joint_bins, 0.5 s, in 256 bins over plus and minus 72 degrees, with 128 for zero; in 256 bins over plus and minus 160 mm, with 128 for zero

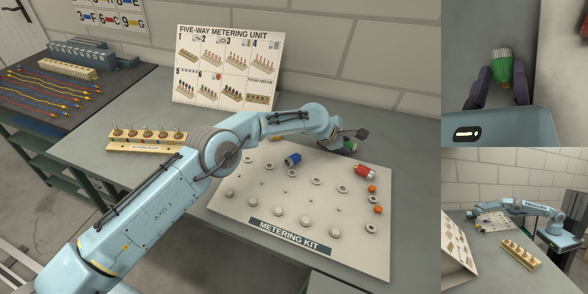R joints 16 73 -27 40 -22 39 -113, 775 -416 19, 34 -65 -68, -94 -19 -29, 36. Torso joints 446. Base. Camera 118 -313 599, 63 33 -70, 42 -91 -5

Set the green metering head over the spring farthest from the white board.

128 128 128 128 128 128 128 70 128 128 128 128
